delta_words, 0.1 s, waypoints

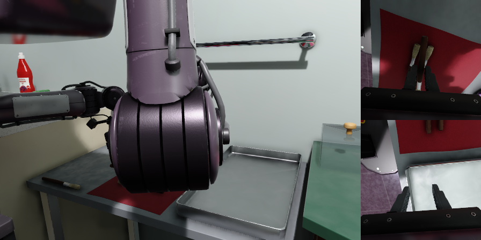R 23 272 592, 0 100 0, 47 0 88, 46. L -166 324 749, 16 99 -4, 28 -1 96, 15. Base. Camera 1104, -1 25 97, 100 4 0

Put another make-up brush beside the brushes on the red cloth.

R left 1 away 1 tipaway 0 L right 11 near 7 tipnear 1 cw 6 close 4 B499500500
